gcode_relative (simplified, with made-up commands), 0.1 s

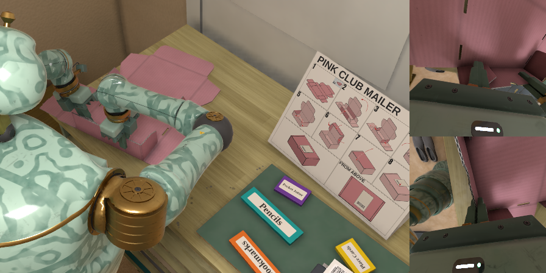R 392 26 48, 0 0 -100, 99 -11 0, 2. L 427 169 35, -3 -33 -94, -9 -94 34, 0. Base. Camera -289 -522 1118, 58 25 -78, 41 -91 0

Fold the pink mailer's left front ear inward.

T1 G91 G1 X0.0 Y0.0 Z0.0 A0.0 B0.0 C0.0 S0.0
